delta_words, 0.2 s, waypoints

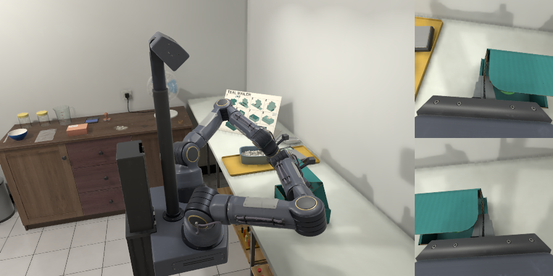R 386 772 1061, 59 80 13, 21 0 -98, 1. L 340 773 1264, 58 80 14, 24 0 -97, 1. Base. Camera 935, -2 43 90, 100 4 0

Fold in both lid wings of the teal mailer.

R left 18 down 28 near 4 tipaway 4 cw 1 tipright 15 close 1 L left 18 down 29 near 5 tipaway 3 ccw 1 tipright 15 close 1 B500500500
